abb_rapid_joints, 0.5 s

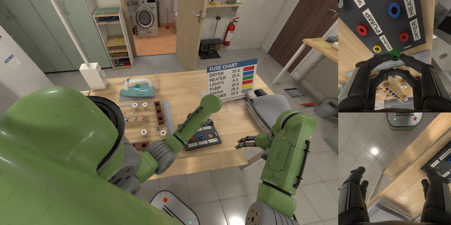R joints -8 -12 84 40 121 146 39, 511 -138 158, 0 0 -100, 0 100 0, 126, tips 18 -74 147, 18 74 147, -18 74 147, -18 -74 147. L joints -10 -9 59 59 89 164 131, 470 197 93, -12 28 -95, -92 -39 0, 18, tips 18 18 146, 18 -16 146, -18 -6 142, -18 6 142. Torso joints 813. Base. Head 37 53. Camera 92 45 766, 48 37 -80, 60 -80 0
T_ROB_R: MoveAbsJ [-8.0,-11.9,83.8,39.9,121.5,145.9,39.5], vmax, fine, tool0;
T_ROB_R: g_MoveTo 126.1;
T_ROB_R: Set_thumb [18.4,-73.8,146.7];
T_ROB_R: Set_index [18.4,73.6,146.7];
T_ROB_R: Set_middle [-18.4,73.6,146.7];
T_ROB_R: Set_ring [-18.4,-73.6,146.7];
T_ROB_L: MoveAbsJ [-9.6,-9.2,59.2,59.3,88.5,164.2,131.2], vmax, fine, tool0;
T_ROB_L: g_MoveTo 17.9;
T_ROB_L: Set_thumb [18.1,17.6,146.3];
T_ROB_L: Set_index [18.4,-16.3,145.9];
T_ROB_L: Set_middle [-18.4,-5.9,142.3];
T_ROB_L: Set_ring [-18.4,6.5,142.2];
Set_torso [813.1];
Set_base [0.0,0.0,0.0];
Set_head [37.1,52.7];

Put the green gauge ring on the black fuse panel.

T_ROB_R: MoveAbsJ [-7.9,-12.0,83.9,39.9,121.5,146.0,39.4], vmax, fine, tool0;
T_ROB_L: MoveAbsJ [-19.3,16.6,33.7,56.8,99.1,153.0,139.3], vmax, fine, tool0;
T_ROB_L: g_MoveTo 3.3;
T_ROB_L: Set_thumb [18.1,5.9,142.1];
T_ROB_L: Set_index [18.4,0.4,139.2];
T_ROB_L: Set_middle [-18.4,-0.9,140.2];
T_ROB_L: Set_ring [-18.4,1.4,140.1];
Set_base [0.0,-0.1,0.0];
